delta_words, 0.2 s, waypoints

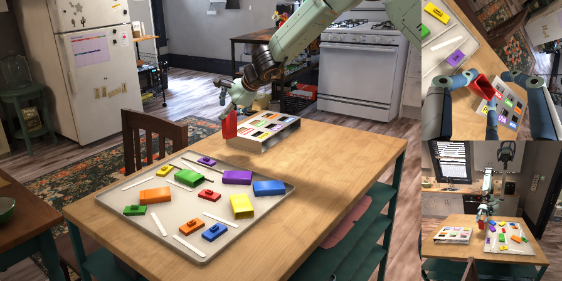R 28 391 1133, -46 70 55, 49 -32 81, 50, tips 0 -36 147, 23 14 144, -32 19 146. Base. Camera 574, -3 40 92, 100 6 0

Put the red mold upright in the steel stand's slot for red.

R right 7 up 2 away 17 ccw 2 tipleft 2 close 15t500507499i500499500m507491498 B500500500
